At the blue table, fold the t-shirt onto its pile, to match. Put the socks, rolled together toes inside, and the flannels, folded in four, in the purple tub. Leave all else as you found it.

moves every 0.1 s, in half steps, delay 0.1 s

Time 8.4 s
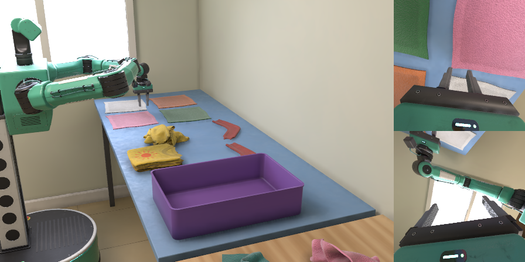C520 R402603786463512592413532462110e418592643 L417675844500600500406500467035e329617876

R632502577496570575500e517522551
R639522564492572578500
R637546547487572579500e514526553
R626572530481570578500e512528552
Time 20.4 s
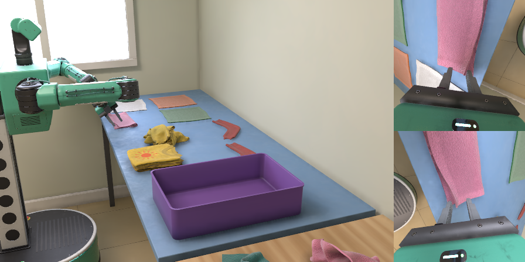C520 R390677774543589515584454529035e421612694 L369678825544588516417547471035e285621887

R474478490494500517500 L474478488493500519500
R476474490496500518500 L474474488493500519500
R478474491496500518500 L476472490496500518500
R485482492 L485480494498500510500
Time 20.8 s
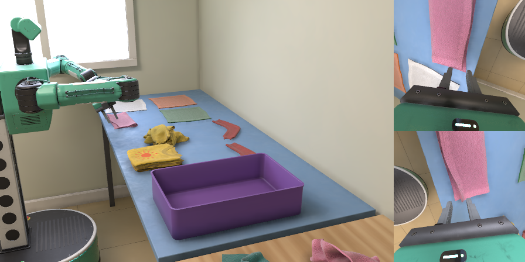C520 R385672772531594511589467531035e421611692 L364673823532594512411534469035e286617887

R495492497499500504500
hold
hold
hold
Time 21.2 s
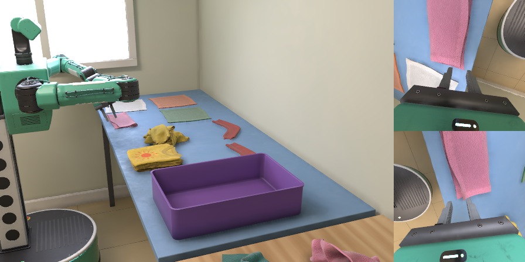C520 R384672772530595511590468531035e421611692 L364672823531595511411533469035e286617887

hold
hold
L501498496
hold
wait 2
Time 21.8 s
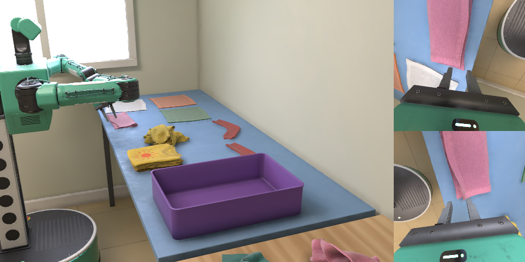C520 R384672772530595511590468531035e421611692 L364672823531595511411533469035e286617887

R505494489 L504496493498494501500
R511490478498500501500 L509492488498488501500
R517486473497500503500 L512490484497484503500
R519484472499500506500 L512490482495484503500
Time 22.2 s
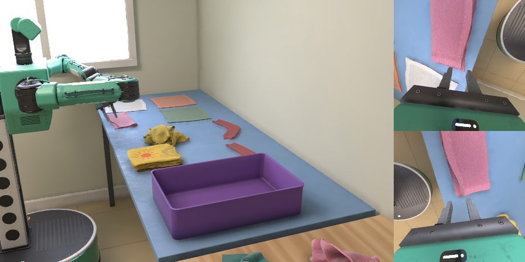C520 R386670769529595510590470532035e422610687 L365671821528595512413530462035e291617887

R520484470499502506500 L515490481493482502500
R520484468499502506500 L515490481493480502500
R522482468499500506500 L515490479493478504500
R524482467499500506500 L518488478493476504500
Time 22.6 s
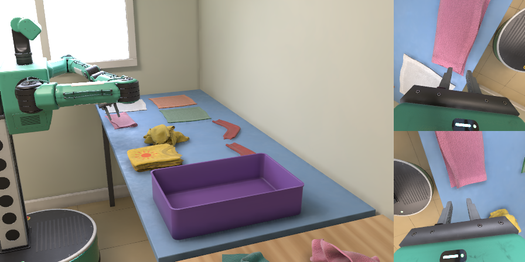C520 R391667762524597509591474531035e423609678 L369669817524597511419526447035e300618885

R527482465497500505500 L520490476493476504500
R529482466496500507500 L521492474493474504500e547496491
R530480468498500508500e499488454 L519492474493472504500
R530480468498500508500 L521490474493472504500
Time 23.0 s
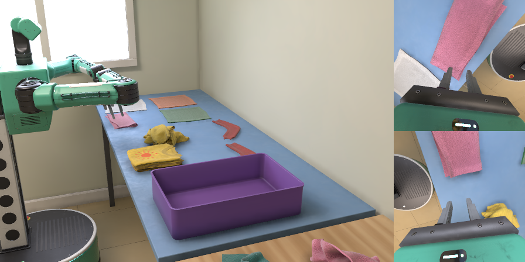C520 R397663755519598507593480532035e424607667 L374668812518598509430520431035e310617883

R532480469496500507500 L521492472490472506500
R532482469496500507500 L521494472490472506500
R533482473498500508500 L521496472491470504500
R535482475498500508500 L522496470491470504500
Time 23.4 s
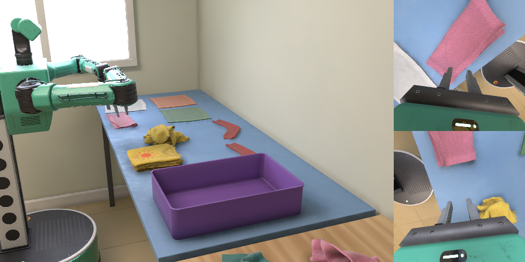C520 R405659749513599505594486533035e423606658 L379667807513599506447512416035e319618880

R535484475497500505500 L524498469493470504500
R534484477497500505500 L524498469495470505500
R538484480 L524500467495470503500
R539484483499500504500 L524502467497470503500
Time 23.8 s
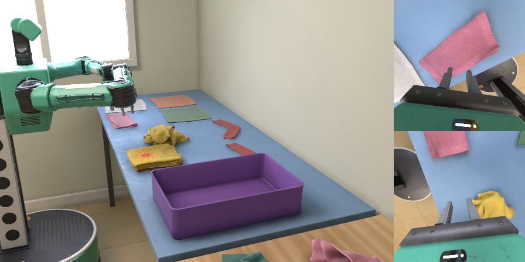C520 R413656745509600503594491533035e422605652 L384667800508600503467506406035e329619875

R539484483499500504500 L524504467497470503500
R541484483499500504500 L525504465498470501503
R543484486499500504500 L524506467498470501500
R540486487497502503500 L522508466498472501500e537500476
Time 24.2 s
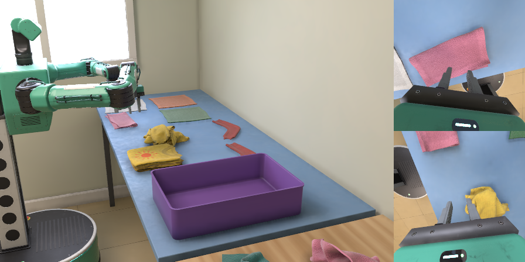C520 R422653741505600502594494533035e421605648 L390668793505600503490504401038e338621870

R539488491 L520508468497472503500e535502475
R536488494500500502500 L519508472497472503500
R534490496499500504500 L516508475498474501500
R531492499499500504500 L514508477498476501500
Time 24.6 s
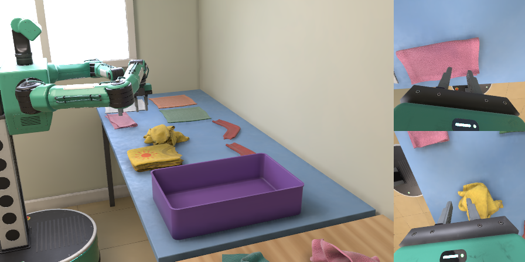C520 R431650740503600501595497532035e421604648 L394670786502600502511502401038e345622865

R526494502500500502500e502494511 L513510480498476501500
R524496504500500502500 L510510482498478501500
R521496505 L508510485498484501500
R519498505 L505512487498488500500
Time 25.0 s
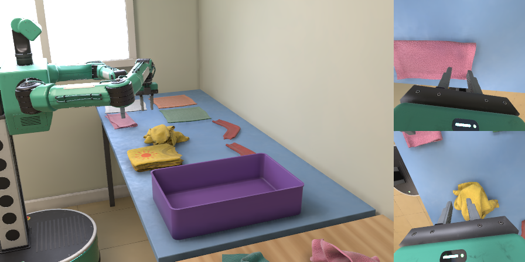C520 R437650741501600500595499532035e422603650 L397673782500600500526500404038e348624861

R517498506500500500500 L504514491500492500500
R515498506 L502516492500494500500
R513498505 L502516492500494500500
R511498505 L501514494
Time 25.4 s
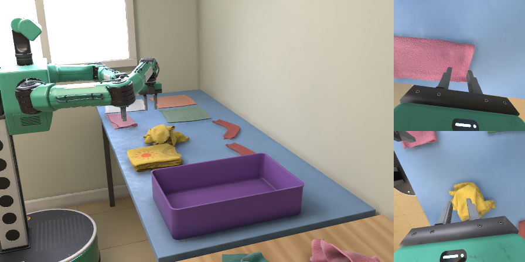C520 R441650742500600500595500532035e422604652 L398677781500600500532500405038e350626860

L501508496500498500500
hold
hold
hold
hold
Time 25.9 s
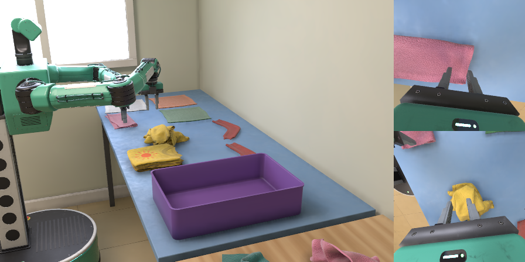C520 R442650742500600500595500532035e422604652 L399678780500600500533500406038e350627859

L498498501
R498500501
L498498501
hold
hold
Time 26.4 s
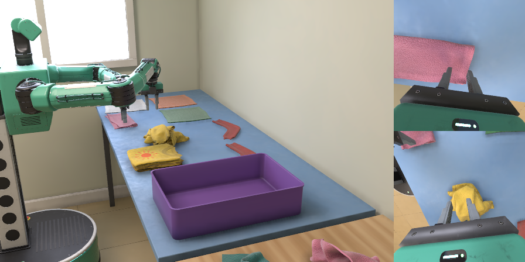C520 R442650742500600500595500532035e422604653 L398678780500600500533500405038e350627860

hold
L498506500
L498516500
L498520500
L498518500
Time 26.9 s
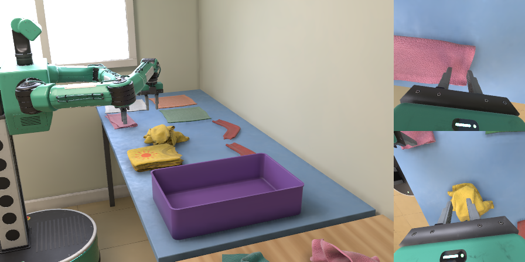C520 R442650742501600500595500532035e422604653 L398681780500600500533500405038e349629860

L496510499
hold
hold
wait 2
L500502500
